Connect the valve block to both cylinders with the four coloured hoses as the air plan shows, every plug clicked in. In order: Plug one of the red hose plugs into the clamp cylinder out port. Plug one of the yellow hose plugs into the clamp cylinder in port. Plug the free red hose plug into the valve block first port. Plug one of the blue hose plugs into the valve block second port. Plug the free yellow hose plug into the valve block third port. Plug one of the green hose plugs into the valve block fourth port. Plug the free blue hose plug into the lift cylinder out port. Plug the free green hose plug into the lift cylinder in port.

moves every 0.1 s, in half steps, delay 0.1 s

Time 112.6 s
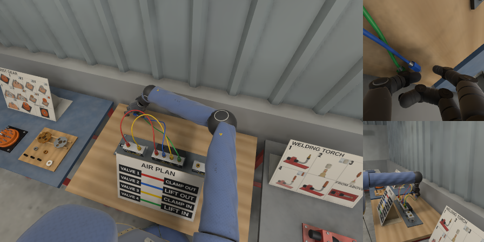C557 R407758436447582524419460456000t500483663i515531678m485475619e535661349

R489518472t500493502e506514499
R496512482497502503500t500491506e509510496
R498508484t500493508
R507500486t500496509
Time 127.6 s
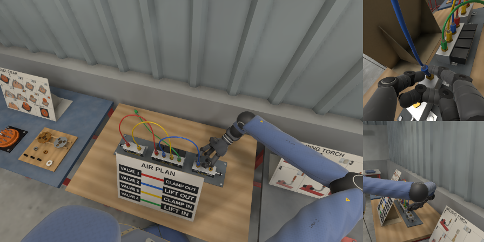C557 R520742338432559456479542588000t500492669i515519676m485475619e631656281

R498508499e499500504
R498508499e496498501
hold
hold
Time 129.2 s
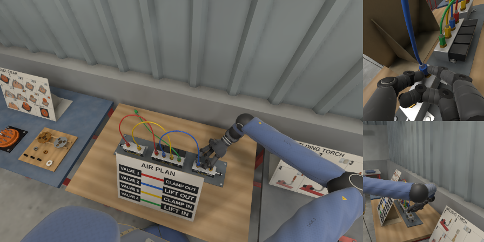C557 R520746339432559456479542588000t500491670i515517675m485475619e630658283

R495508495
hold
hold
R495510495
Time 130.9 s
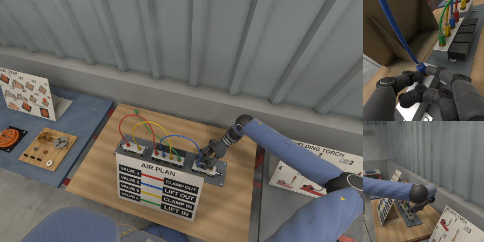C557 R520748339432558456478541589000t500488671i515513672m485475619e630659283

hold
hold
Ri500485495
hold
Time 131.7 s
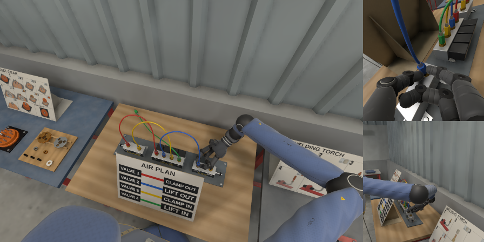C557 R520748339431558456478541589000t500489671i515514674m485475619e630659282

hold
hold
hold
hold
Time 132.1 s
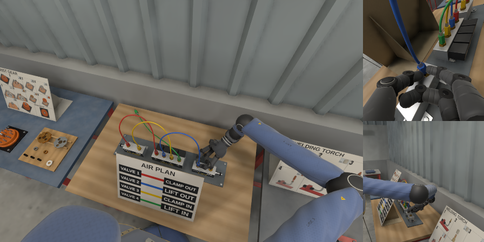C557 R520748339432558456478541589000t500489671i515514674m485475619e630659282

Rt500494499i500509499
Rt500489499i500510500
Ri500513501
Rt500489499i500517504
Rt500496499i500512504
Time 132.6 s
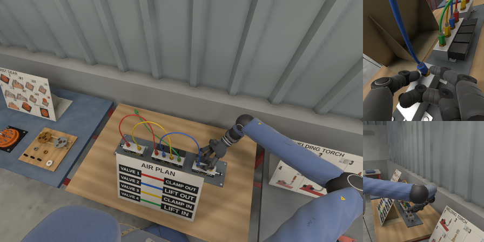C557 R520748339432558456478541589000t500479670i515524674m485475619e630659282

Rt500500499i500505503
Rt500503500i500502503
Ri500500503
Ri500499503
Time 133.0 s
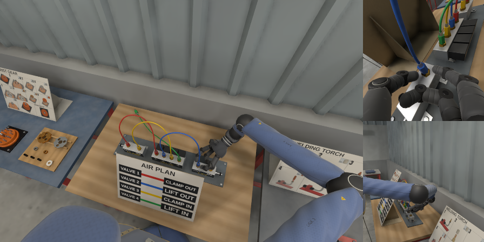C557 R520747339432558456478540589001t500478669i515529677m485475619e630659282

Ri500501503
Ri500504502
Ri500507501
R495500495i500510499
R494492493501496504500i500510498
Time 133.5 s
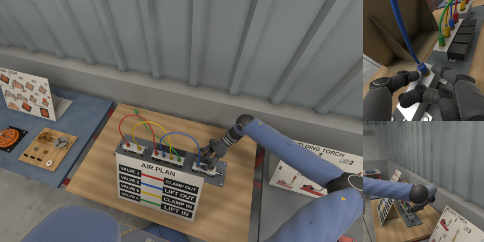C557 R520747339431558457478540589000t500479669i515528679m485475619e630659282

R493484489504494507500i500509498
R493478489506494509500i500503499
R493478489506494509500i500496500
R494484491i500494501
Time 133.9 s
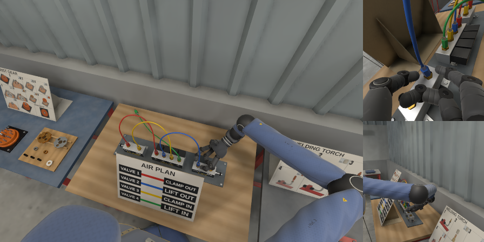C557 R519745338430556456473537589004t500479669i515537677m485475619e631659281

R497492497500498502500
Ri500497501
hold
Rt500513499i500489500
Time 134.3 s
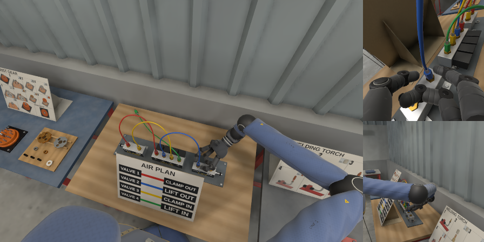C557 R519743337430555455471535589001t500479669i515531678m485475619e631658280

Rt500518496i500483496
Rt500518495i500483495
Rt500519493i500482494
Rt500521489i500482493
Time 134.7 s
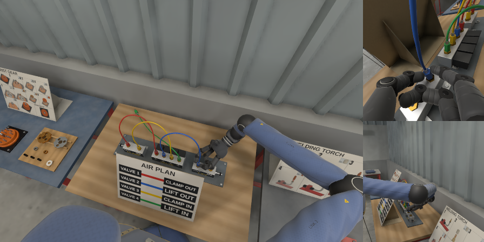C557 R519743337430555455471535589000t500492667i515524677m485475619e631658280

R496498499
Rt500520488
Rt500520488
hold
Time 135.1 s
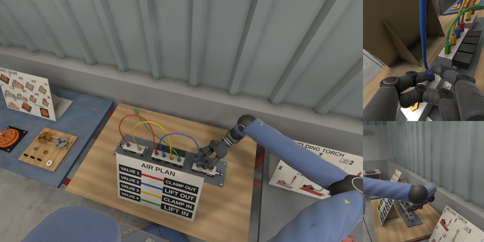C557 R519743337430555455471535589000t500498666i515527678m485475619e631658280

hold
R496500501
R498500499
hold
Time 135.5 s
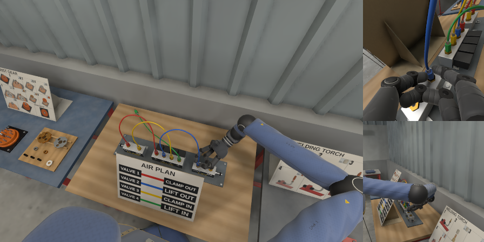C557 R519743336430555455471535589000t500499667i515529678m485475619e631658280

hold
hold
R498500499
hold
hold
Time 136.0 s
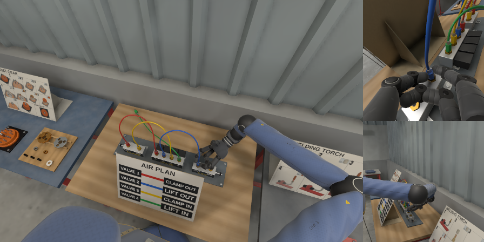C557 R520743336430555455471535589000t500500666i515530678m485475619e632658280

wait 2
R498506499
R498510499
R496512499
R495514497
R498516499
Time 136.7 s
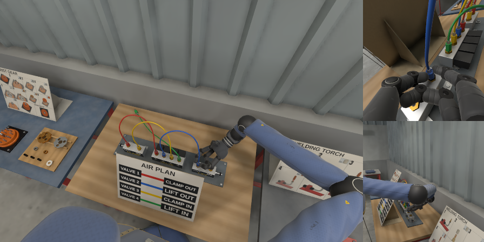C557 R519743336429555455470534589000t500500666i515529678m485475619e632659280

R498516499
R495518497
R495518497
hold
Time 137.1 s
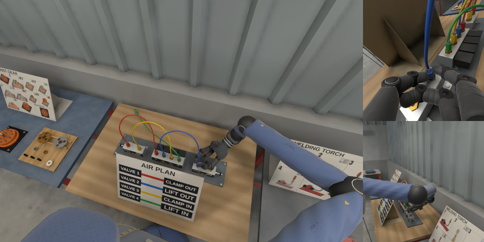C557 R519744336429555456470533589000t500500667i515529678m485475619e632659280

hold
R497508497
R497498497
R497494497e501490506
R497492497
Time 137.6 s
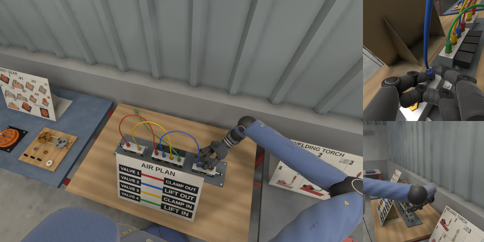C557 R519744336429555456470534589000t500500667i515529678m485475619e632660279

R495492497
hold
hold
R498492499
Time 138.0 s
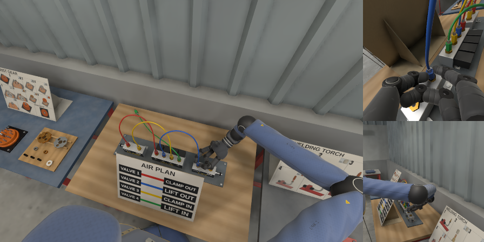C557 R519744336430555455471535589000t500501667i515530678m485475619e632658279

R498490499
hold
hold
hold
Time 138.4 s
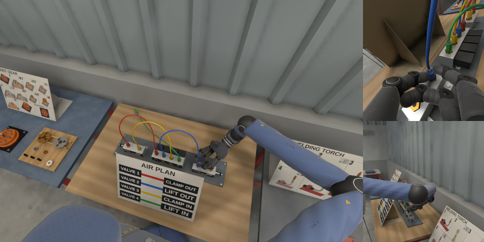C557 R519743336430555455471535589000t500502666i515531678m485476620e632658279

Rt500482507i500499500
Rt500485504i500499499
Rt500489500i500499498
Rt500489500
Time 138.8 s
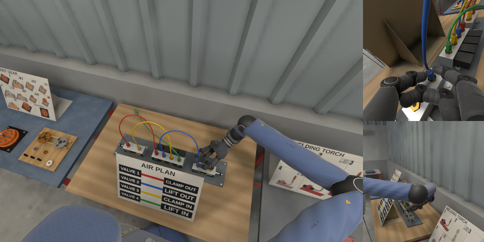C557 R519742336430555455471535589000t500492670i515530678m485475619e632658279

Rt500487501
Ri500499500
Rt500493502i500499501
Ri500500502
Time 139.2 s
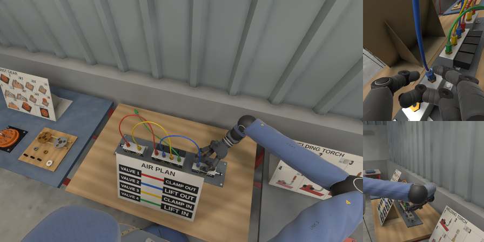C557 R519742336430555455471535589002t500478670i515530677m485475619e632658279

Ri500499503
hold
Ri500499500
Ri500500499
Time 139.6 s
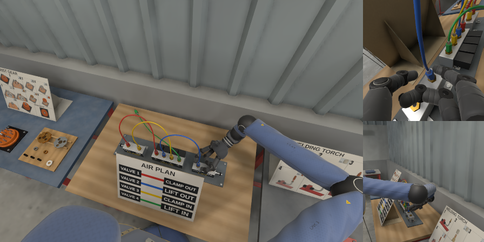C557 R519743336430555455471535589004t500476671i515531680m485475619e632658279

Ri500500497
Ri500502497
R505488511i500502497
R517472531i500501498
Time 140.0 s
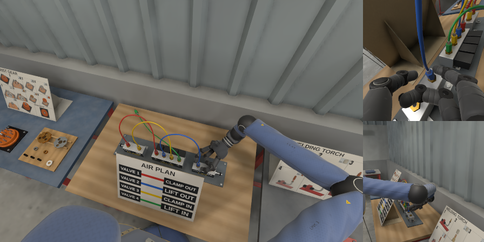C557 R519743336430555455471535589004t500476671i515531678m485475619e632658279

R515458564508496500500t500501499i500500501
R500452597518490500500t500503498i500499501e460446567
R479452614528486498500i500499502e447440580
R464454617534484496500t500503498e443444581
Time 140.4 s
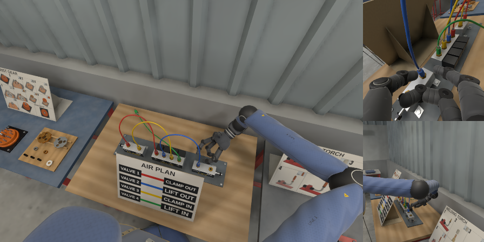C557 R522736349431558457468529590004t500477671i515532677m485475619e627651287

R448460613540482497500i500499501e442450575
R437470609544482496500e442458567
R428476603547480497500e437466564
R418480599549478497500e434470563
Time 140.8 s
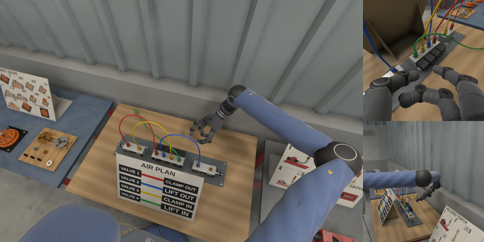C557 R513728373437569465456505590001t500480669i515531678m485475619e615640303

R411484595550476494500e437468558
R406488590552474494500e437474554
R401488587554474494500e436476550
R399492585554474494500e435478548
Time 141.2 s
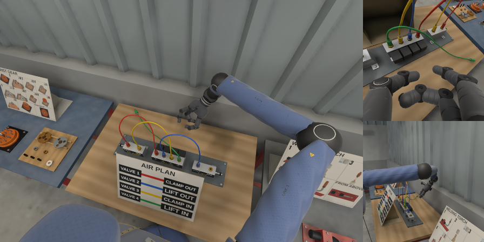C557 R495725394444580480440478577000t500480669i515531678m485475619e600633316

R400492583554472494500e433478546
R400492583552472492500e430480545
R397496579551474490500e428484543
R393498578551476490500e422490545
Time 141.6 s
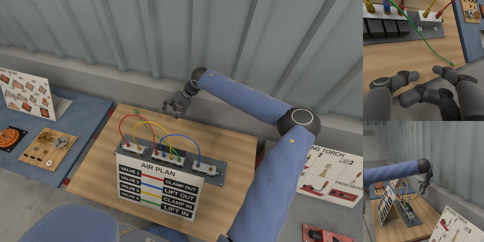C557 R475724413450587499425457550000t500480669i515531678m485475619e585627327

R392504572549476489500e420494543
R388512567547478489500e417500542
R384522558543480490500e411512543
R382530548539482489500e409520542
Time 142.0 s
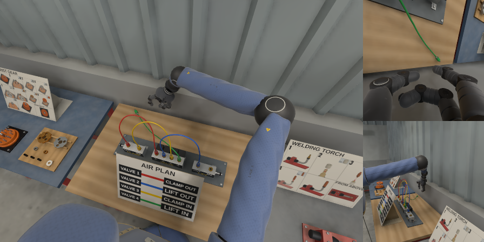C557 R452726429455587520415452519000t500480669i515531678m485475619e567624336

R381544536537482489500e407528540
R383554527533486490500e408534536
R396560522525490492500e411546533
R411564517518494496500e424550526
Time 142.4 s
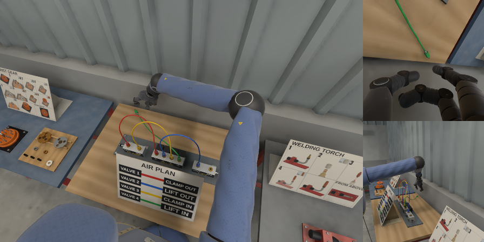C557 R428735439458584535410457496000t500480669i515531678m485475619e547628344

R439560510512498497500
R468550503
R487530499502500501500
R497516497
